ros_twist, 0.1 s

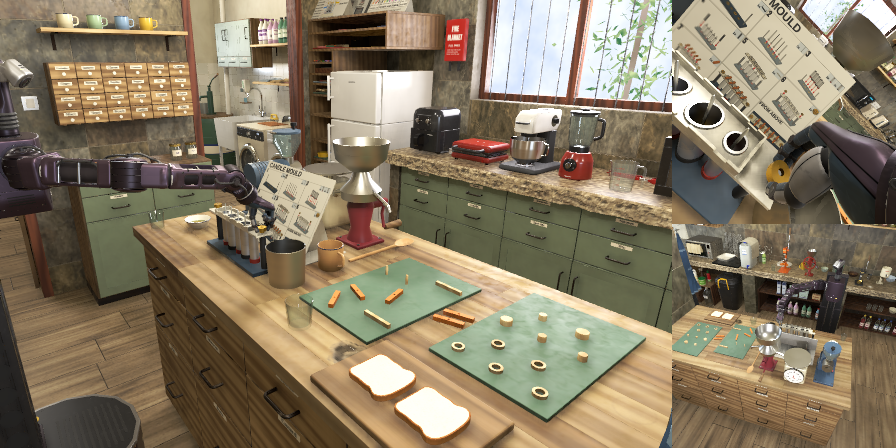R 630 -429 1049, 0 0 -100, 100 6 0, 21, tips 12 19 104, 20 52 106, 5 52 105, -9 33 55, -18 33 49. Base. Camera 3 -1658 1537, 56 76 -33, 80 -60 -1

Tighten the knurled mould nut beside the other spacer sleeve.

twist: {linear: {x: 0.000, y: 0.000, z: 0.000}, angular: {x: 0.01, y: 0.00, z: -0.05}}
gripper: {position: 0.005}
thumb: {thumb_x: 0.000, thumb_y: -0.018, thumb_z: 0.010}
index: {index_x: 0.000, index_y: 0.000, index_z: 0.000}
middle: {middle_x: 0.000, middle_y: 0.000, middle_z: 0.000}
ring: {ring_x: 0.000, ring_y: 0.000, ring_z: -0.014}
little: {little_x: 0.000, little_y: 0.000, little_z: 0.000}
cmd_vel: {linear: {x: 0.000, y: 0.000}, angular: {z: 0.00}}
